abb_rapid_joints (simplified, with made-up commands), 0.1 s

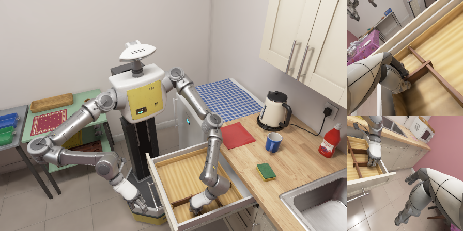R joints 40 79 -47 127 56 -56 42, 594 -314 993, 1 0 -100, 93 37 1, 104, tips 9 -10 133, 26 113 135, 7 112 135, -11 43 71. L joints 67 16 -66 51 105 -66 -70, 679 -25 794, -3 2 -100, 28 96 1, 3, tips 16 -37 134, 26 -58 135, 7 -56 134, -11 -46 60. Torso joints 745. Base. Camera 1227 -428 1955, -69 38 -61, 52 85 -6
T_ROB_R: MoveAbsJ [40.5,78.7,-47.2,126.8,56.3,-56.1,42.3], v10, fine, tool0;
T_ROB_R: g_MoveTo 103.7;
T_ROB_R: Set_thumb [8.8,-9.8,132.8];
T_ROB_R: Set_index [25.5,112.7,134.8];
T_ROB_R: Set_middle [6.9,112.1,135.3];
T_ROB_R: Set_ring [-10.7,43.2,70.9];
T_ROB_L: MoveAbsJ [67.1,16.2,-66.4,51.3,104.7,-66.2,-70.2], v10, fine, tool0;
T_ROB_L: g_MoveTo 3.5;
T_ROB_L: Set_thumb [16.3,-36.9,134.2];
T_ROB_L: Set_index [26.0,-57.6,135.2];
T_ROB_L: Set_middle [7.2,-55.6,134.4];
T_ROB_L: Set_ring [-10.8,-46.2,60.3];
Set_torso [744.8];
Set_base [0.0,0.0,0.0];

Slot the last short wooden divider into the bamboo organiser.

T_ROB_R: MoveAbsJ [40.5,78.6,-47.3,126.8,56.4,-56.1,42.2], v10, fine, tool0;
T_ROB_R: g_MoveTo 90.8;
T_ROB_R: Set_thumb [10.4,-0.5,133.9];
T_ROB_R: Set_index [25.5,105.1,135.8];
T_ROB_R: Set_middle [6.9,103.4,135.3];
T_ROB_R: Set_ring [-10.7,43.4,70.5];
T_ROB_L: MoveAbsJ [67.0,16.1,-66.3,50.9,104.7,-66.3,-70.4], v20, fine, tool0;
T_ROB_L: g_MoveTo 0.0;
T_ROB_L: Set_thumb [16.3,-38.4,133.7];
T_ROB_L: Set_middle [7.1,-55.1,133.9];
T_ROB_L: Set_ring [-10.7,-45.8,60.4];
